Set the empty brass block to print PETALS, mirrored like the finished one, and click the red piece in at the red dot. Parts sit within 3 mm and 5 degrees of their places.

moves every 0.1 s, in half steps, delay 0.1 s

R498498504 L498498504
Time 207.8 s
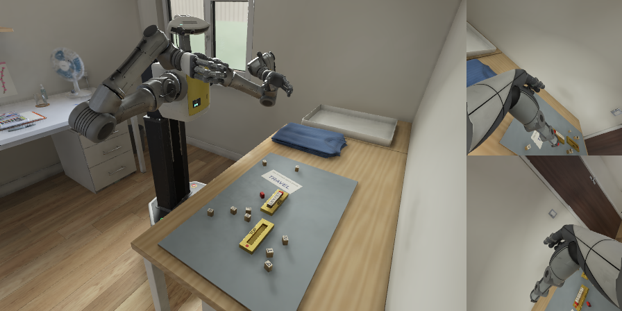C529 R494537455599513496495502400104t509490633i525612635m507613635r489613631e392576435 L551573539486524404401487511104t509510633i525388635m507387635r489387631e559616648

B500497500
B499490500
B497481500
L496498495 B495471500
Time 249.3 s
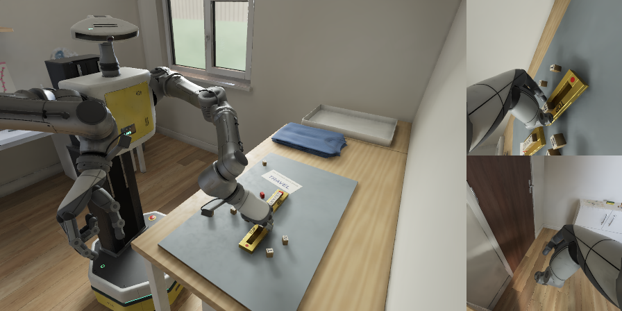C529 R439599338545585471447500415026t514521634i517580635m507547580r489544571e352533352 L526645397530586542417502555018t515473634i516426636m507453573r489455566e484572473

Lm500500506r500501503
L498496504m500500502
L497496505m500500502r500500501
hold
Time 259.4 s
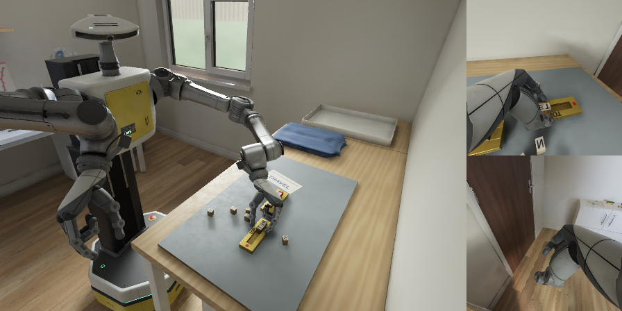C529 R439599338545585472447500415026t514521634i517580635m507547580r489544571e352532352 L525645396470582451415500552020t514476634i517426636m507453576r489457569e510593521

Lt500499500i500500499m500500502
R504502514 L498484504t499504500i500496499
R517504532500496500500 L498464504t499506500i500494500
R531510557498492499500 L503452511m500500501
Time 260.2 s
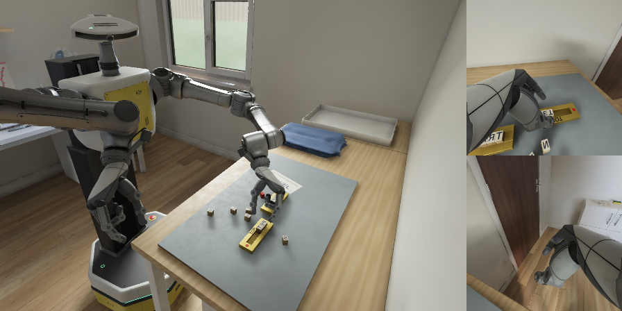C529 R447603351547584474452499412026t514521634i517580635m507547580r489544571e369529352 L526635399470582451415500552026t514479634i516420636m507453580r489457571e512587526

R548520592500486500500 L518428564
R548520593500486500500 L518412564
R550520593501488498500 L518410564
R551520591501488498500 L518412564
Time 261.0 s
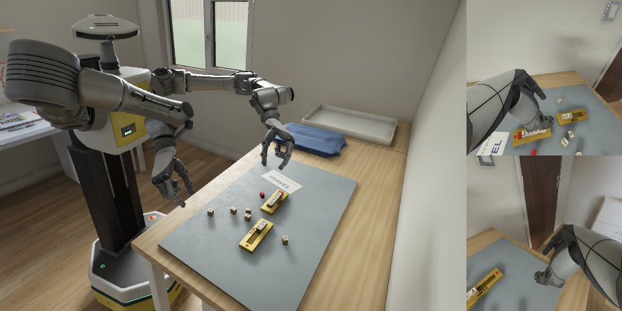C529 R471613394552584483470499404026t514521634i517580635m507547580r489544571e419526367 L535602427470582451415500552026t514479634i516420636m507453580r489457571e515570552

R549520590501486498500 L519410562
R549520590501486498500 L517412561
R549522590501486498500 L517412561
R549522590501486498500 L517412561
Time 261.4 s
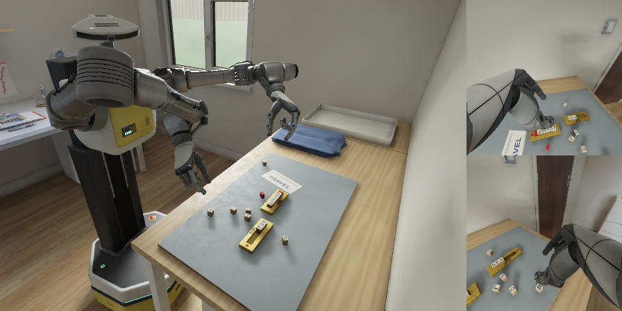C529 R481617411554583487479499402026t514521634i517580635m507547580r489544571e438530381 L539585439470582451415500552026t514479634i516420636m507453580r489457571e514562562

R549520590501486498500 L519412562
R549520590501486498500 L515424553
R549520587501486498500e547522573 L509444539
R549518587501486498500 L505466521
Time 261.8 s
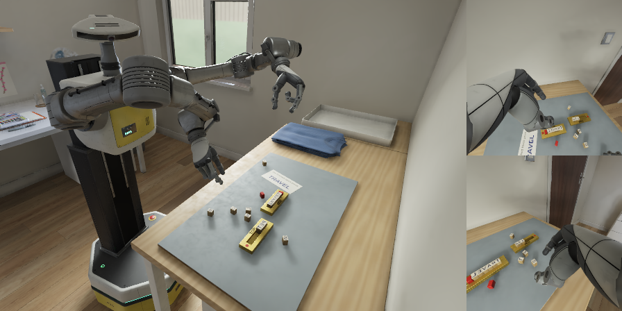C529 R494623434555583493489499401026t514521634i517580635m507547580r489544571e452536397 L544565454470581450415500552026t514479634i516420636m507453580r489457571e511556569

R550512588502486496500 L499484506
R549510587502486496500
R549508587501486498500
R550510588501486498500
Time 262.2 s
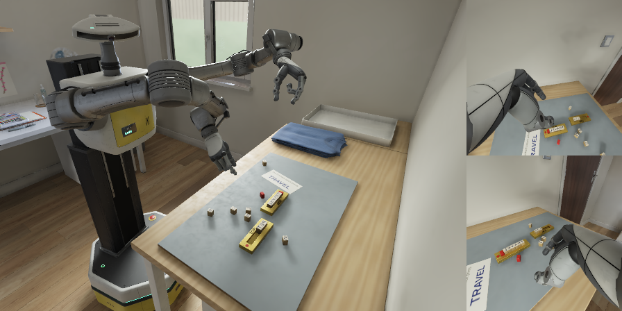C529 R505627454556583499499499400026t514521634i517580635m507547580r489544571e460540414 L545561457469581451415500552026t514479634i516420636m507453580r489457571e511554571

R550516588501486498500
R551522586501486498500
R551522586502486496500e517544566
R550522585502486496500e514552562
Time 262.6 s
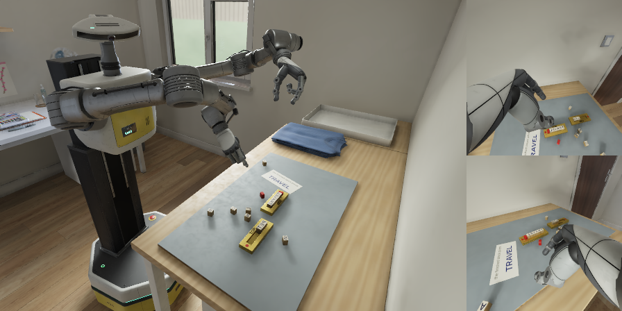C529 R516631474556583504509499400026t514521634i517580635m507547580r489544571e465546430 L544561457469581451415500552026t514479634i516420636m507453580r489457571e511554570

R550522585502486496500
R544522575502488496500
R533520556501490498500e505550541
R520514531e504548514
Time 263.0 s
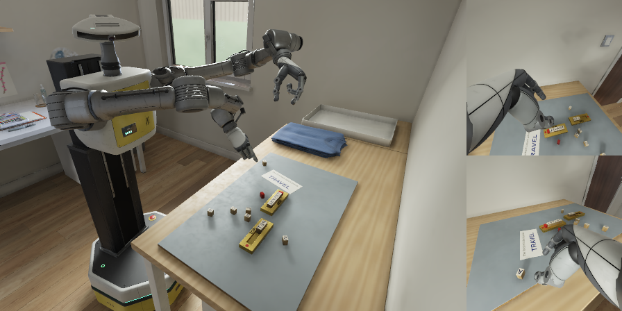C529 R527637493556582510517500402026t514521634i517580635m507547580r489544571e467556444 L545561457469581451415500552026t514479634i516420636m507453580r489457571e511554570

Re502522501
R499498497
hold
hold
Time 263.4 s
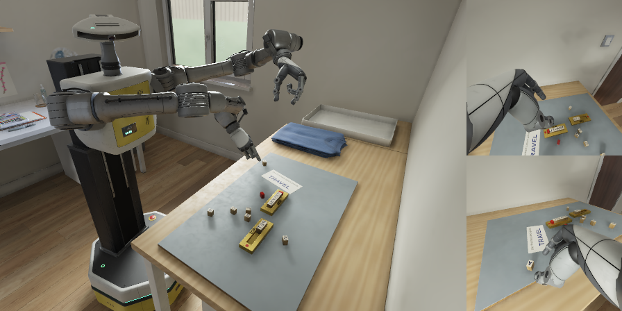C529 R529639497556582511520500402026t514521634i517580635m507547580r489544571e467561447 L545561457469581451415500552026t514479634i516420636m507453580r489457571e511554570

hold
R497498496
R497498494 L497498496
L497498494
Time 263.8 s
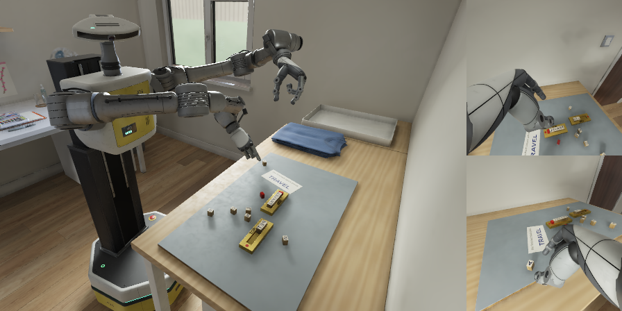C529 R529639497556582512520500402026t514521634i517580635m507547580r489544571e467561446 L545561457469581451415500552026t514479634i516420636m507453580r489457571e511554570

R497498496
hold
hold
R514508503t500501500e501526503
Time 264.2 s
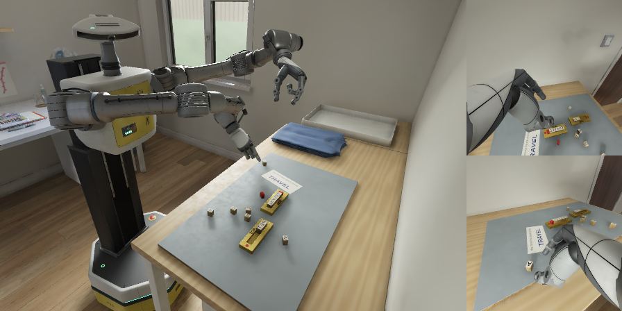C529 R529639496556582512520500402026t514521634i517580635m507547580r489544571e467561446 L545561456469581451415500552026t514479634i516420636m507453580r489457571e511554570

R531518505t501504500i500497500e503554504
R536526505501500498500e501560507 Le502504496
R532526504t501504500i500497500e499552511
R520520504t501503500i500497500e498540508 L496498500
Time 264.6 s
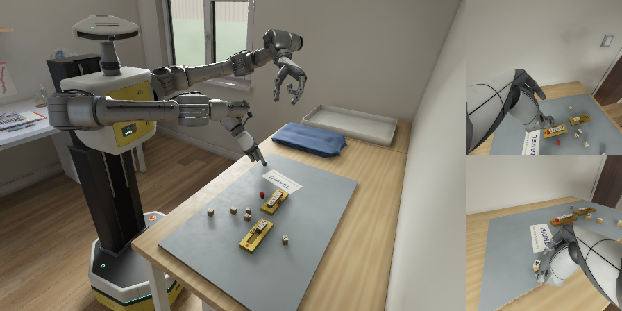C529 R536643497556582511520500402022t514524634i517577635m507547580r489544571e468569447 L545561456469581451415500552026t514479634i516420636m507453580r489457571e511554570

R508514502i499497500
Rt500503500
R498500499i500497500
Rt500503500i500496500
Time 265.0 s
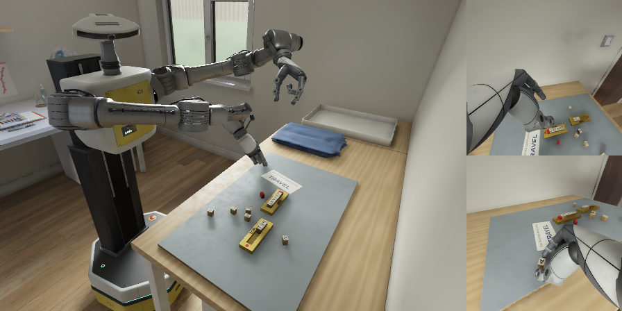C529 R538646498557582512520500402018t515527634i516575635m507547580r489544571e468574448 L545561457469581451415500552026t514479634i516420636m507453580r489457571e511554570

Rt500503500
Ri500496500
Rt500503500i500496500
Rt500503500
Ri500496500
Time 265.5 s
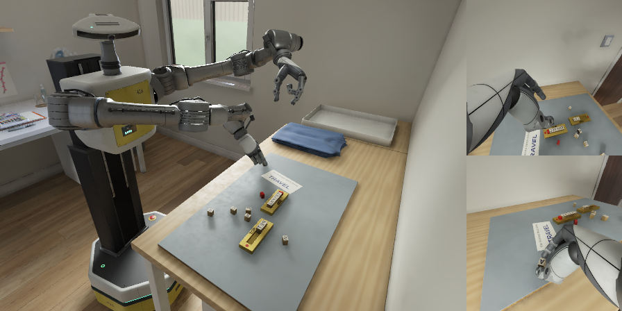C529 R538646498557581512520500402012t515531634i516570635m507547580r489544571e468574448 L545561456469581451415500552026t514479634i516420636m507453580r489457571e511554570

Rt500503500i500496500
Rt500503500i500496500
Ri500496500
Rt500501500i500498500
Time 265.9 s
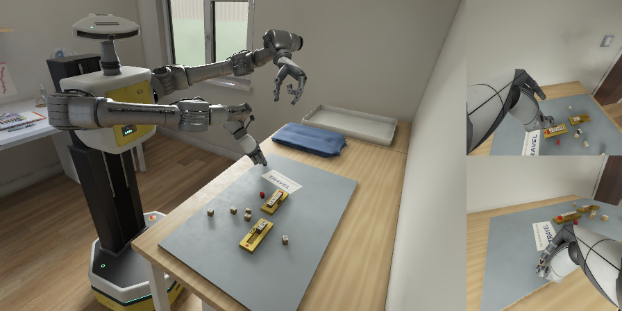C529 R538646498557581512520500402007t516534634i517566635m507547580r489544571e468574448 L545561456469581451415500552026t514479634i516420636m507453580r489457571e511554570

Rt500505499i501494498m500500499r500500499
R496498500t501509497i502491496m500500496r500500497
Rt501511497i502490497
Rt501512497r500500497
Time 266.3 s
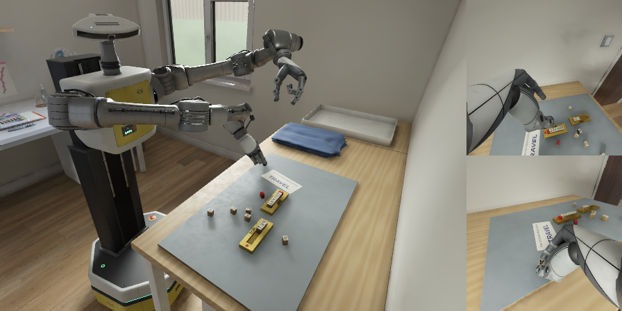C529 R538646498557581512520500402005t516534634i517564635m507547579r489544570e468574448 L545561456469581451415500552026t514479634i516420636m507453580r489457571e511554570

Rt501511497i501490497m500500497r500500497
Rt501510497m500500497r500500497
R497486501t500510497m500500497r500500497
R497466501t501510497m500500497r500501497
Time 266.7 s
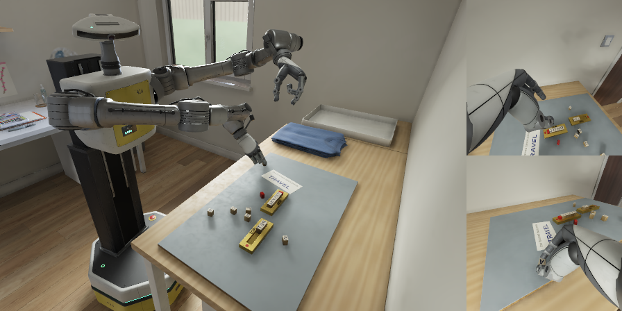C529 R538646498557581512520500402005t516535634i517564635m507547574r489544566e468574448 L545561456469581451415500552026t514479634i516420636m507453580r489457571e511554570

R494452490500498500500
R490450468498494499500t501510497m500500497r500501497
R486454441498490499500
R483462414498484499500t501510497m500500497r500501498
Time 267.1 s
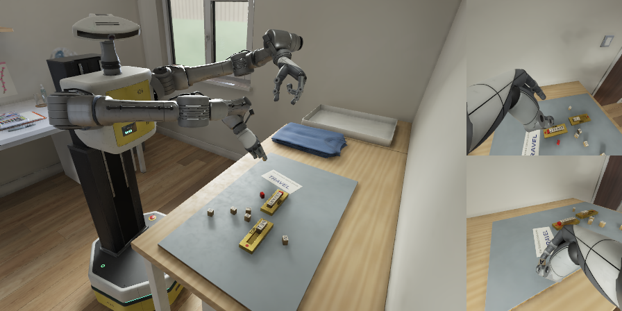C529 R537638496557581513522500402005t516535634i517564635m507547571r489545563e468568443 L545561457469581451415500552026t514479634i516420636m507453580r489457571e511554570

R480468397496482500500
R478470393496482500500
R479474396496482498500t501510497m500501499r500501499
R479486396496480498500
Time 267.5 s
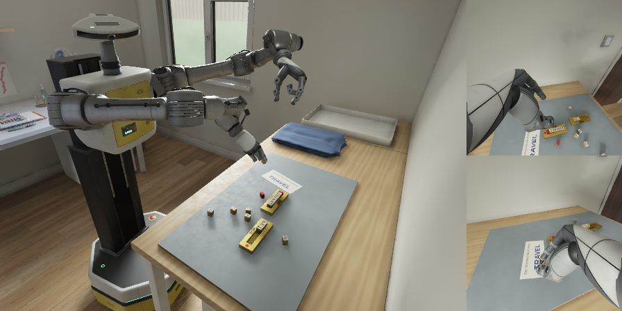C529 R534631475556581518534497406005t516535634i517564635m507548568r489546561e465557419 L545561456469581451415500552026t514479634i516420636m507453580r489457571e511554570

R479496396496480498500
R480500394495482497500
R479500396495482497500
R477498395496482500500
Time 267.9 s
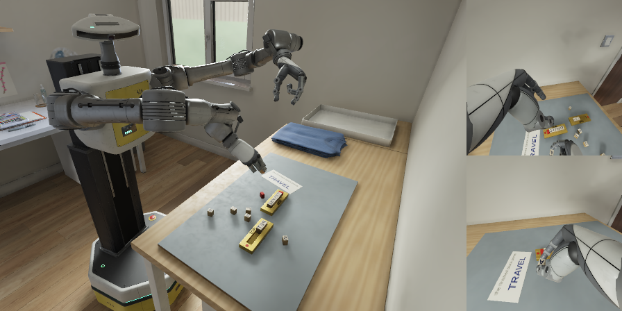C529 R530629456555581523546494411005t516535634i517564635m507548568r489547560e456552396 L545561456469581451415500552026t514479634i516420636m507453580r489457571e511554570

R477498395496482498500
R479498396496480498500
R479498396496480498500
R479498396496482498500
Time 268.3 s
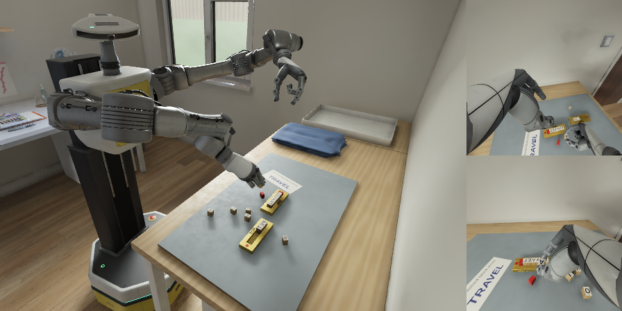C529 R525629431552581529560490420005t516535634i517564635m507548568r489547560e441549376 L545561456469581451415500552026t514479634i516420636m507453580r489457571e511554570

R479504396497482496500
R480512398497480496500
R479520396497480496500
R479522396497482496500e433508460
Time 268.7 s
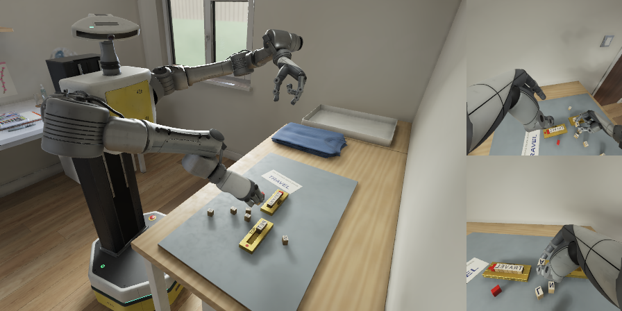C529 R521631409549581534570487430005t516535634i517564635m507548568r489547560e424548360 L544561456469581451415500552026t514479634i516420636m507453580r489457571e511554570

R481524408497484496500e446514469
R487522432499488497500e460522477
R490516459498492499500e476522485
R495508484
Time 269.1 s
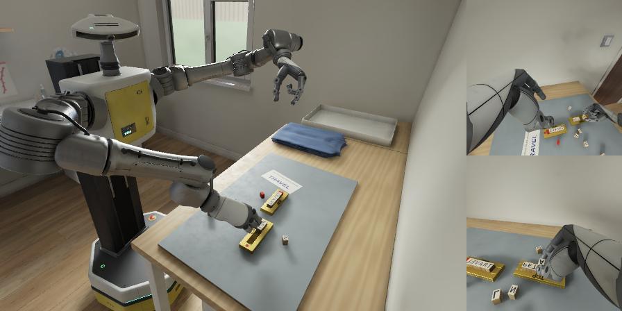C529 R517636389546580539578485439005t516535634i517564635m507548568r489547560e411551353 L544561456470581451415500552026t514479634i516420636m507453580r489457571e511554570

R499500497
hold
hold
hold
